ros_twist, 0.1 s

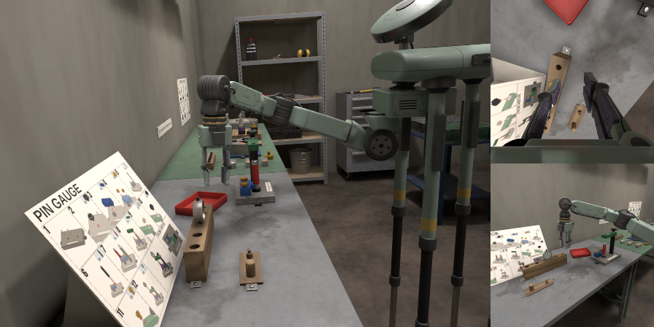R 751 298 157, 6 4 -100, -93 -37 -7, 40. Base. Camera 585 1281 446, 8 -97 -25, -100 -7 -7

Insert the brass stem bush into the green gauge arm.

twist: {linear: {x: 0.097, y: 0.155, z: -0.082}, angular: {x: -0.05, y: 0.11, z: 0.09}}
gripper: {position: 0.040}
cmd_vel: {linear: {x: 0.000, y: 0.000}, angular: {z: 0.00}}
